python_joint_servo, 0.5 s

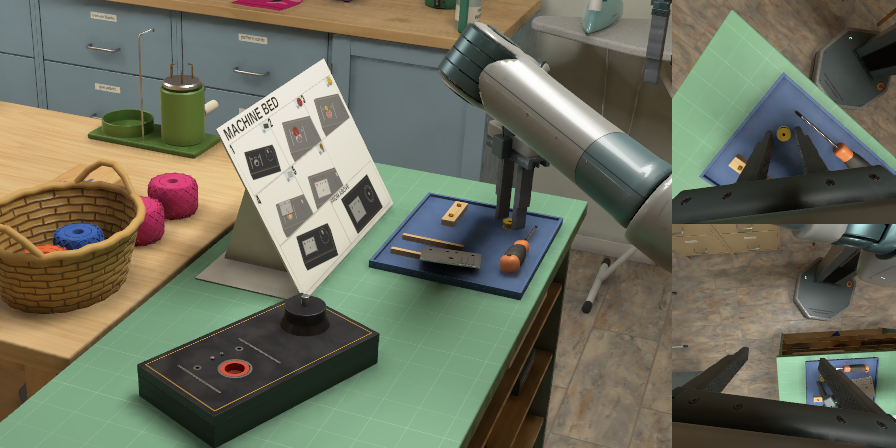R joints 150 62 -106 121 -46 108 -118, 364 -339 295, 0 0 -100, 0 100 0, 128. L joints 114 -4 -112 88 -64 69 -37, 537 -139 28, 0 0 -100, -87 49 0, 40. Torso joints 601. Base. Camera -193 1541 843, 50 -76 -42, -83 -56 3
right.servo_j([2.620, 1.080, -1.845, 2.111, -0.808, 1.881, -2.056])
right.gripper.move(0.128)
left.servo_j([1.986, -0.077, -1.957, 1.536, -1.112, 1.202, -0.644])
left.gripper.move(0.040)
torso.move(0.601)
base.move(0.000, 0.000, 0.000)

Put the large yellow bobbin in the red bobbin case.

left.servo_j([1.987, -0.077, -1.956, 1.535, -1.110, 1.205, -0.646])
left.gripper.move(0.000)
